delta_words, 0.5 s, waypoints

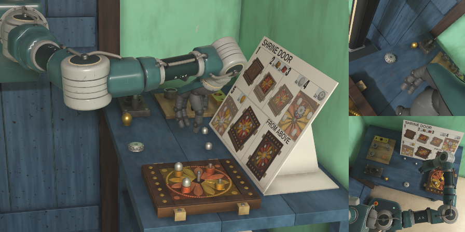R 55 544 1311, 0 100 -1, -56 0 83, 29, tips 15 25 125, 24 69 125, 6 68 125, -10 40 65, -22 40 57. Base. Camera 653, 1 37 93, 100 -3 0

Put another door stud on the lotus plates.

R right 44 down 14 away 177 tipaway 0 close 1t500499500i500499500m500500500r500500501l501500502 B500500500
